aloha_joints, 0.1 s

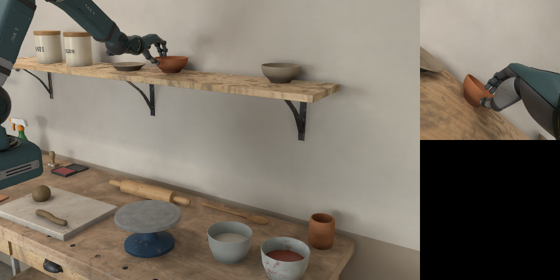R joints -1 21 107 -29 0, 745 24 1471, 71 1 -71, 71 1 71, 22, tips 16 28 124, 21 66 126, 4 66 125. Torso joints 937. Camera -507 -1027 1637, 80 53 -28, 55 -83 0
[-0.013, 0.358, 1.865, -0.512, -0.002, 0.23, 0.016, 0.028, 0.124, 0.021, 0.066, 0.126, 0.004, 0.066, 0.125, 0.937]

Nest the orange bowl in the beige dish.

[-0.014, 0.393, 1.846, -0.530, -0.002, 0.13, 0.015, 0.033, 0.124, 0.021, 0.059, 0.125, 0.004, 0.061, 0.125, 0.937]
